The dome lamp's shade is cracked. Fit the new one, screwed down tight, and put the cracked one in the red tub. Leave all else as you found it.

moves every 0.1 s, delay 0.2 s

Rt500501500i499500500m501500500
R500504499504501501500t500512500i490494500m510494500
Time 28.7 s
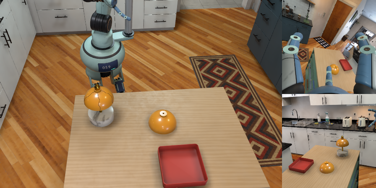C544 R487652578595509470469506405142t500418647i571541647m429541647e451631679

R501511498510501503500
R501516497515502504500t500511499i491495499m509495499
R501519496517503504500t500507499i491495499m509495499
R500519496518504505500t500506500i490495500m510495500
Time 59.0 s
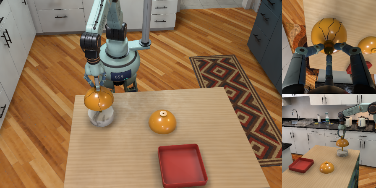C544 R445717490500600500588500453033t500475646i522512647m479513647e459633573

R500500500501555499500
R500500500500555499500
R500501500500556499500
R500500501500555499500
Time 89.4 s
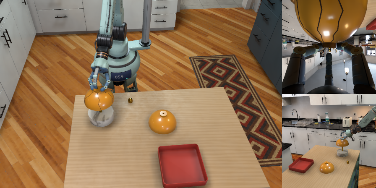C544 R444720490486555418581458458033t500473646i524515647m484509644e464624601

R499493500t500511496i487489493m505497497
R499485500t500512496i485488493m506496497
R499473500i484487492m505497498
R500464500499501501500
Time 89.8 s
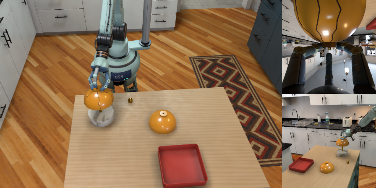C544 R444717490486555418581458458029t500473646i524515646m488507641e465623603

R503456499m501499500
R508451495500499500500
R518456487500495499500
R528467479500493500500t500512495i487486493
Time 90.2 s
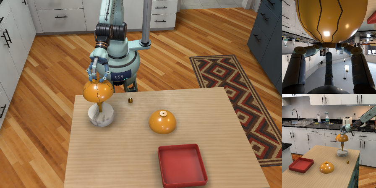C544 R445700488486554417581458459026t500473646i522515646m491505640e466622615

R536483472500491500500
R541495469500491500500
R544503469499491500500
R544507469499491500500
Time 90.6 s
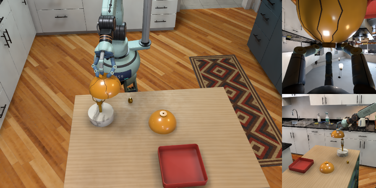C544 R459691477496555417585458469026t500473646i522515646m491505640e465623609

R544512469499491500500i488485493
R543516470499491500500
R541518471499492500500
R541520472500493500500
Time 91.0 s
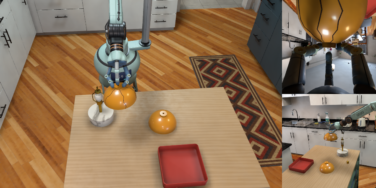C544 R477696463507554416589458480026t500473646i522515646m491505640e466625595

R541522472500493500500
R541523472499493500500
R540523472499494500500
R540523472499495499500
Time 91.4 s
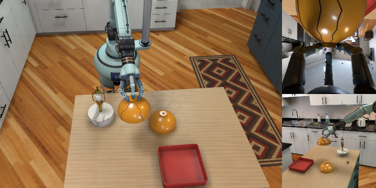C544 R494705451515555418590459490027t500473646i522514646m491505640e470631578

R540522473499495499500
R540523472499495500500i489484493
R540523472500495500500
R539522472500495500500
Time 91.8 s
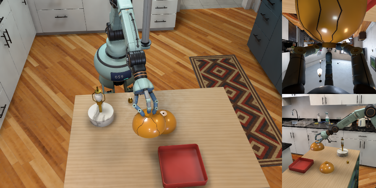C544 R511714438522554419591458497027t500473646i523514646m491505640e477641563

R536520475499496500500
R534519478499496500500
R533519477499497500500
R536520474499497500500
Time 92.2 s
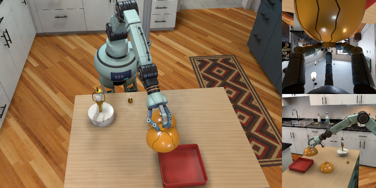C544 R526724426527555421591459503027t500472646i523513646m491505640e484654551

R536521474499497500500
R533519476499497499500
R526515481499497499500
R518511486
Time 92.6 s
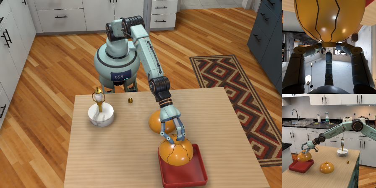C544 R542732415531554422591459507027t500472646i523513646m491505640e492671541

R512507492500499500500
R505503497500499500500
hold
hold
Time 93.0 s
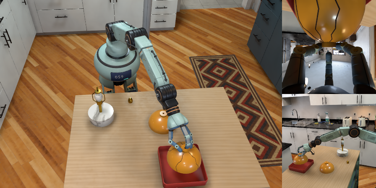C544 R547736411532555423591459509027t500472646i523513646m491505640e495680537

R500499500
hold
hold
hold
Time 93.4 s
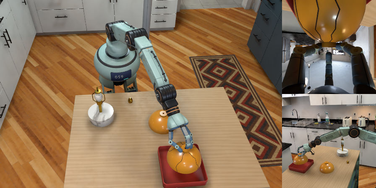C544 R547736411533554423591458509027t500472646i523513646m491505640e495680537

R499504499
R498510498
R498516497
R498519497500501500500
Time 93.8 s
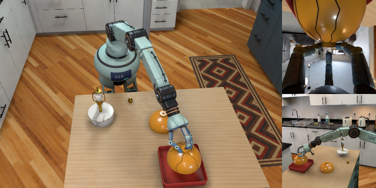C544 R547738410533554423591458509027t500472646i523513646m491505640e495682537

R499522498
R499524500
R500521500500500499500
R500517500
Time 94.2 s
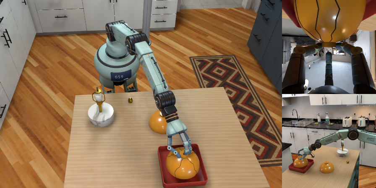C544 R546748409532554422591458508027t500472646i523513646m491505640e495687535

R500512500
R500507501
R500503501
hold
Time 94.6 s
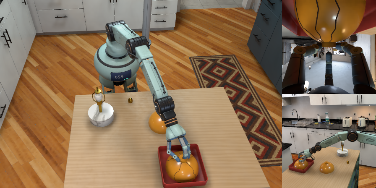C544 R546753409532554422590458508027t500472646i523513646m491505640e495690534

hold
R499501500
R499503500
R500505500
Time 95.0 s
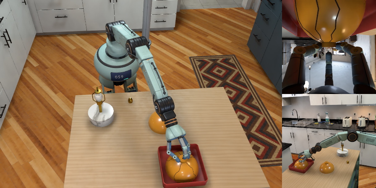C544 R546754409532554422590458508027t500472646i523513646m491505640e495690534

R500505501
R500499500
hold
hold
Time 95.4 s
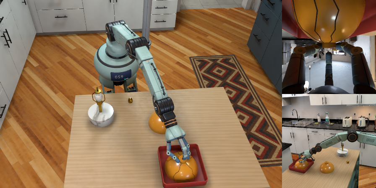C544 R546755409532554422590458508027t500473646i524513646m491505640e495691534

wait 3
R500500501500500501500t500510496i490490495
R500500501500499501500t500503499i497496499
R500500501499499501500t500499500i501500500m499501500
R500499500499499501500t500497500i503501500m497502500
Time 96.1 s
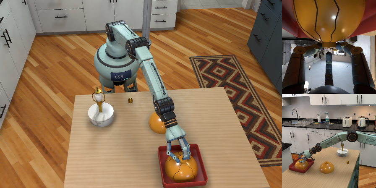C544 R546755409532554422591459508027t500473646i524514646m491505640e495691534

R500494500500500500500t500495500i504502500m495503501
R500488501501501499500t500489500i509505499m483510504
R499479504501501499500t500492500m482511505
R498474508t500496501i504503500m484510505
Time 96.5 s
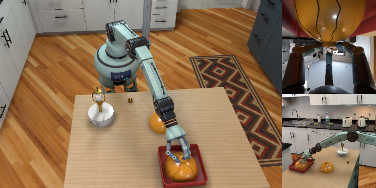C544 R546753409532554422591459509035t500468646i528516647m488507641e495689534

R494476522m490506502
R491484536500499500500t500501500m495503501
R489491544m497502501
R488497548501499500500
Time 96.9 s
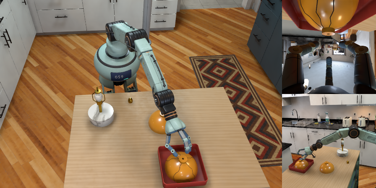C544 R544743416532554422590458509058t500462647i533519647m470517646e493673540

R488499549
R488499548501499500500
R487500547
R487500548501498501500
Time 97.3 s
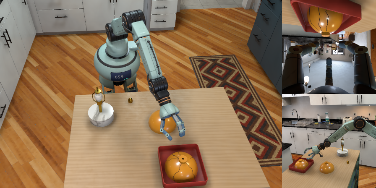C544 R539741437534554423590458510059t500463646i533519647m468519647e489655552

R487501548
R488502548
R488504548500498500500
R488505546
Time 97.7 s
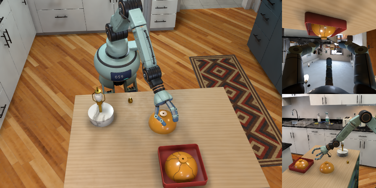C544 R533741458535554424590458511059t500463646i533519647m468519647e485644563

R488506542501498500500
R490506536
R493505527
R496504519500499500500
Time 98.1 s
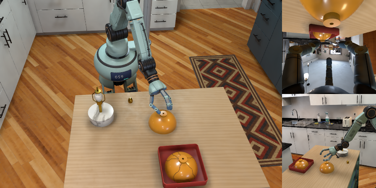C544 R528743478537554425590458514059t500463646i533519647m468519647e482637571

R498503510
hold
hold
hold
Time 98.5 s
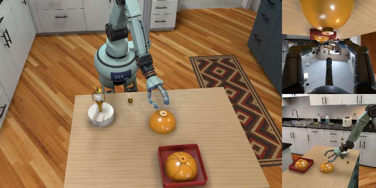C544 R527744485538554425590458515059t500463646i533519647m468519647e482636572

hold
hold
hold
R500501500
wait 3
R502505495
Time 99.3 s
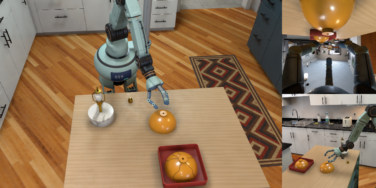C544 R527745485538555425590458515059t500463646i533519647m468519647e482636572

R503512491
R504518487500501500500
R504521486
R503519490
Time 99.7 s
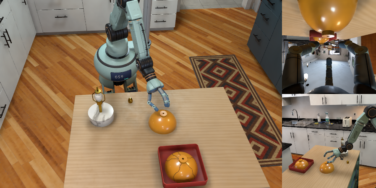C544 R528749482537555425590458514059t500463646i533519647m468519647e484640567

R501515496
R500507499
hold
Ri500499500
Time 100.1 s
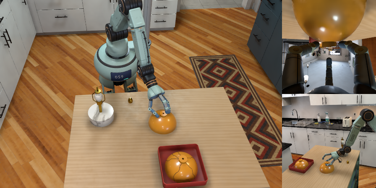C544 R529755479537555425590458514059t500463646i533519647m468519647e486645562

hold
Rt500505500i495496500m505497500
Rt500511500i490494500m511494500
Rt500512500i490494500m511494500
Rm507496500
Rt500502498i494496497m505497497
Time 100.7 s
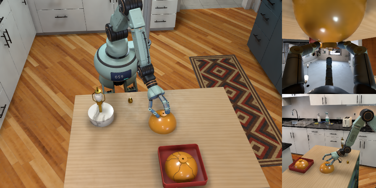C544 R529755479537555425590458514045t500470646i527516647m474516647e486645562

Rt500505497i490493495m507495496
R500500500t500506497i489493495m507495496
Rt500508497m506496497
Rt500509497i488492495m505497498
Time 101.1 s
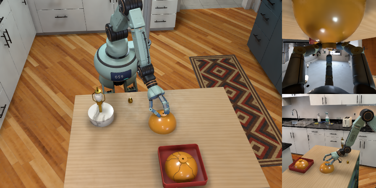C544 R529756479537555425590458514035t500472646i524514646m482510644e486645562

Rt500510496i487491494m505498497
Ri487490494m504498498
R500498500t500512496i485488493m505497498
R499492500
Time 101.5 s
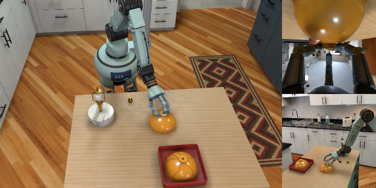C544 R529756479537555425590458514029t500473645i523516646m488507641e486645562

R498484500
R493473501500501501500t500512496i488486493m501500500
R487464502500502501500
R480458503500504500500i489485494
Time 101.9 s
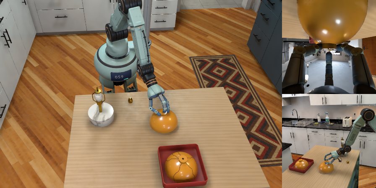C544 R528751479537555425590458514025t500474646i521517646m492504640e484641566

R474456504500505500500
R470457504500505500500i489484493
R467458504500506500500
R465460504500507500500
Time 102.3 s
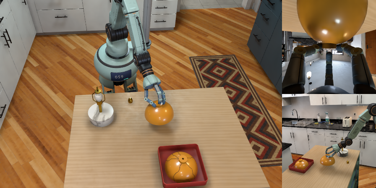C544 R518733480532555423591459509026t500474646i522516646m492505640e475631581

R463460505500507500500
R462461505500508500500
R462462504500508500500i489484493
R461462504499509500500
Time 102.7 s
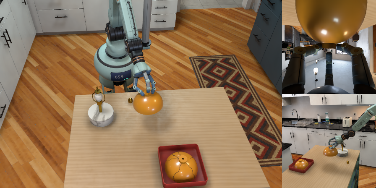C544 R503716482525554420591458500026t500473646i522515646m492505640e467625597

R460462504498509500500
R458465505497510500500
R455470505496511500500
R451478505496512500500
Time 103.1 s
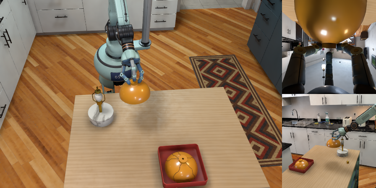C544 R486699484514553416590458489026t500473646i523515646m492505640e464622612

R448485505497513500500
R445492505498513500500
R445500505499513500500i489484493
R449513505502513500500
